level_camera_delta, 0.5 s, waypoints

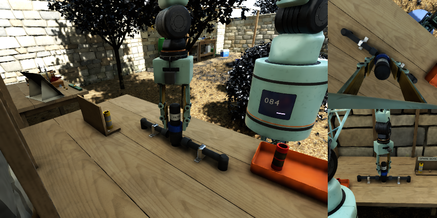R 27 310 548, 0 100 0, 96 0 -28, 59. Camera 411, -2 42 91, 100 5 0

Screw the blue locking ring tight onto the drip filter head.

R500501500500588500489
